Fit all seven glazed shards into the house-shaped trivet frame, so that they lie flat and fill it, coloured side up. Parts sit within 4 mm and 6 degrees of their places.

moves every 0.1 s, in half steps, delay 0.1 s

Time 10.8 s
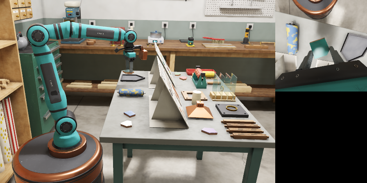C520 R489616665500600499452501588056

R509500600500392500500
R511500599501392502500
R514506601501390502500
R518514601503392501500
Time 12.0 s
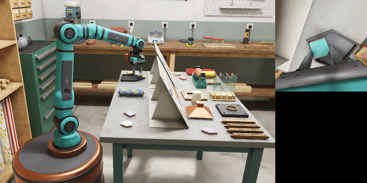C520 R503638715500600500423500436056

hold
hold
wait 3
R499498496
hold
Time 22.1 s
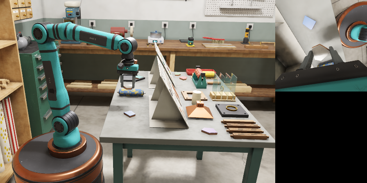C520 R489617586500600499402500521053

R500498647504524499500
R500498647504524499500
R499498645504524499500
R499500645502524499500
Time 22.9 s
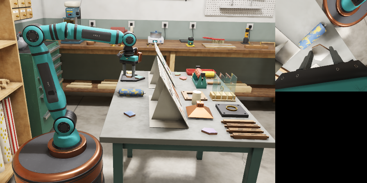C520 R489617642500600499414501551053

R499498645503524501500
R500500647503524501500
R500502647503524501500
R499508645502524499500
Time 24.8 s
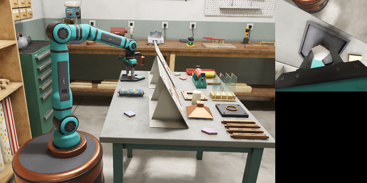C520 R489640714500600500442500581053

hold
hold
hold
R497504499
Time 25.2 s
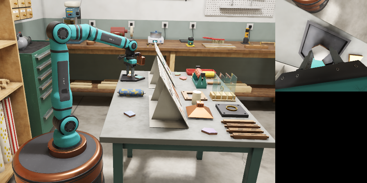C520 R489640713500600500442500581053

R499512496
R499520496
R499520498
R500512500
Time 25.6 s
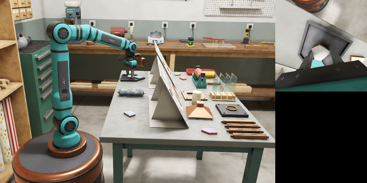C520 R489643713500600500442500581053

hold
hold
hold
R499498498500500500514
R499498498500500500505
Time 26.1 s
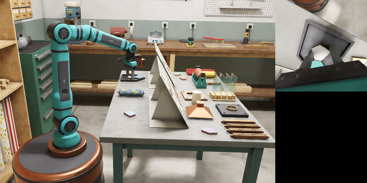C520 R490644713500600500442500581053

hold
hold
hold
hold
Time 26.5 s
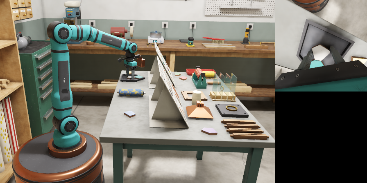C520 R490644713500600500442500581058

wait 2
R498476494
R497454484500496500500
R498438450502486499500
R501438413502476499505
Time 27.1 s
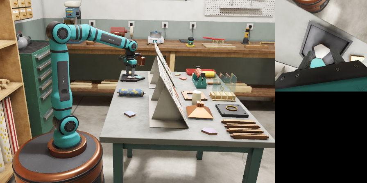C520 R490639711500600500440500580058

R501446382500468500500
R501456367500464500500
R503468360498462501500
R502478358497462499500
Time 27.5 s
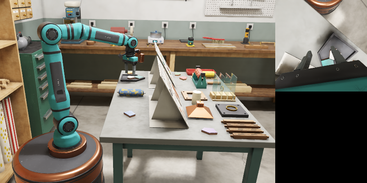C520 R490630690500600501425499566063

R502488358497462499500
R502494356497462499500
R502498356498460501500
R502500356498460501500
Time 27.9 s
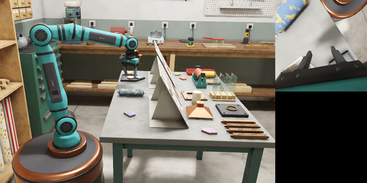C520 R491628663500600501411500545063

R502500358498460501500
R504498356497460499500
R502498356497460499500
R502500356497462499500
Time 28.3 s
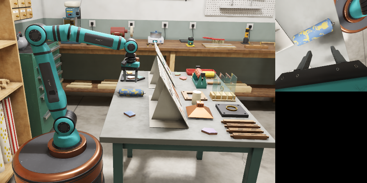C520 R492628636500600501402500520063

R502500356496462501500
R504500356496460501500
R504500356496460501500
R502500356497460499500
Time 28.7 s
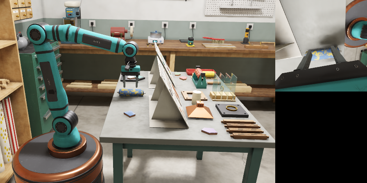C520 R492628610500600501400500494063

R502500356497462499500
R502502356497462499500
R502512356496462501500
R501524361496462501500
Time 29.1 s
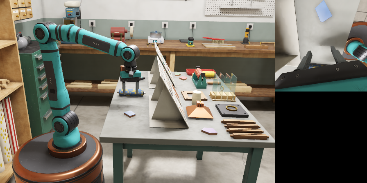C520 R493628583501600502405501469063

R502540371496464501500
R501548388498470501500
R500544416498478501500
R500534443497484499500
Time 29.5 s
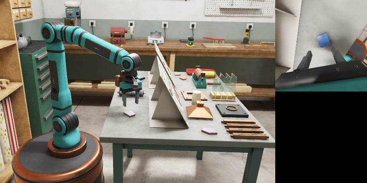C520 R494636560500600501414501449063

R499518471
hold
R497498499498500501500
hold
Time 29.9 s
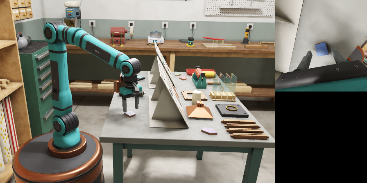C520 R494639554501600501417501444063

hold
hold
R499498503
R497498505
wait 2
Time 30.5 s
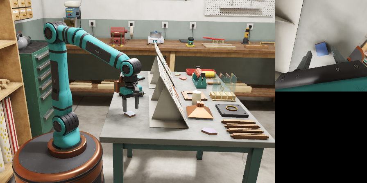C520 R494639555500600500417500444063

hold
R498510501500500500490
R496522501
R496528501
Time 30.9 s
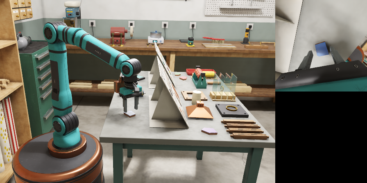C520 R494641555500600500417500444053

R498524501
R498514501
hold
hold
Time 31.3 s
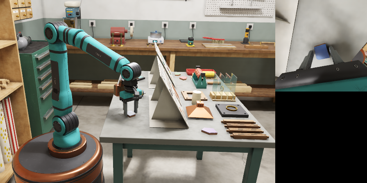C520 R494645555500600500417500444053

R498498501500500500476
hold
hold
hold
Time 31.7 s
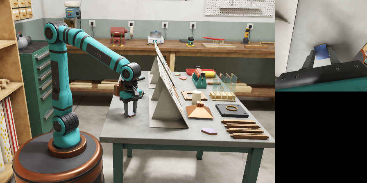C520 R494645555500600500417500444042

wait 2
R498482501
R498466501
R496456501
R496460501
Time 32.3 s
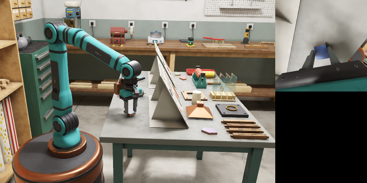C520 R494642555500600500417500444042

R498474501
hold
hold
hold
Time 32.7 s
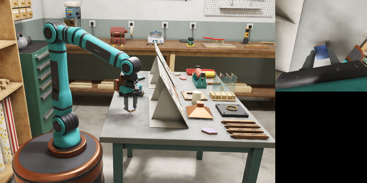C520 R494638555500600500417500444042

R495488525499510498500
R493478551499520498500
R491464587500532500500
R488458611500540500500
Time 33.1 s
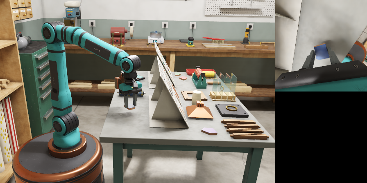C520 R493635561500600500412500452042

R488460632500548500500
R487466641502552499500
R486478645504554499500
R486486645504554499500
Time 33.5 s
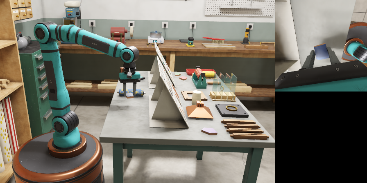C520 R491629585500600499402500482042

R485494648502556499500
R485496648502556499500
R485498648502556499500
R487498647504554499500
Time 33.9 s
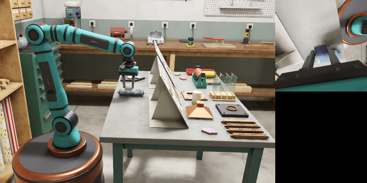C520 R489628613500600499402500518042

R488498649504556499500
R487498647504556499500
R487498647502556499500
R487498647502554499500
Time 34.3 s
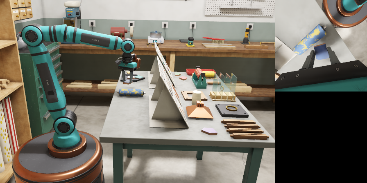C520 R487628640500600499415501553042

R488500649504556499500
R488500649504556499500
R487498647504556501500
R487498647503556501500
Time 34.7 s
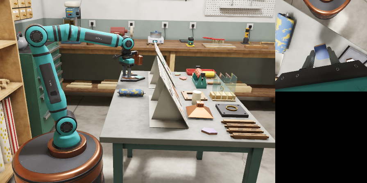C520 R484628668501600499439501580042

R487500647503556501500
R488502649502556499500
R487510647502554499500
R488522643502554499500
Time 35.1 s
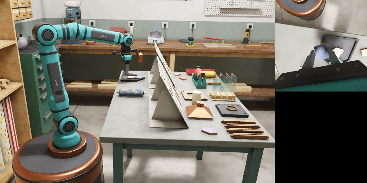C520 R482628696501600499472501596042

R488538632503550501500
R490548619503544501500
R493546588503534501500
R495534561502524499500
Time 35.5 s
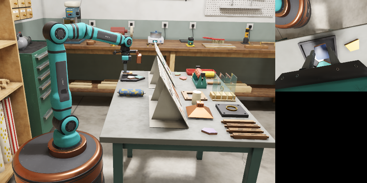C520 R480635720500600499503501600042

R497518530
hold
hold
hold
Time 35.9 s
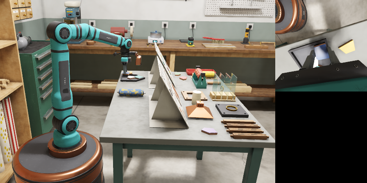C520 R480639726500600500511500599042

hold
hold
R499498496
hold
hold
R499496496
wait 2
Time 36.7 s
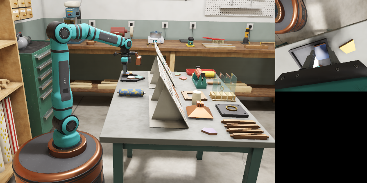C520 R480639726500600500511500599042

R499498498
R499502498
R499510498
R499516498
R499520498
